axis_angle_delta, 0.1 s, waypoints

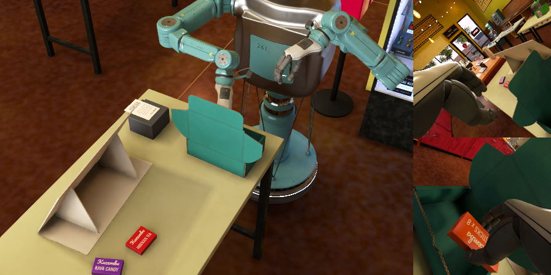R 540 -13 127, 4 -9 -99, 91 40 0, 48, tips 15 14 124, 21 76 125, 4 77 125. L 538 194 402, 34 -16 -93, -84 39 -38, 40, tips 15 -20 124, 21 -74 125, 4 -75 125. Base. Camera 1733 594 1385, -62 -35 -71, -49 87 -1

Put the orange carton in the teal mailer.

right position: 1.5 2.5 -4.4; rotation: 0.05 -0.09 1.00 5.0; gripper: 3.4; thumb: 0.0 1.1 -0.1; index: 0.0 -0.7 -0.1; middle: 0.0 -0.4 -0.1
left position: 0.0 0.0 0.0; rotation: 0.35 0.32 -0.88 0.6; gripper: 4.0; thumb: 0.0 0.1 0.0; index: 0.0 -0.1 0.0; middle: 0.0 0.0 0.0
base: 0.0 0.0 0.0
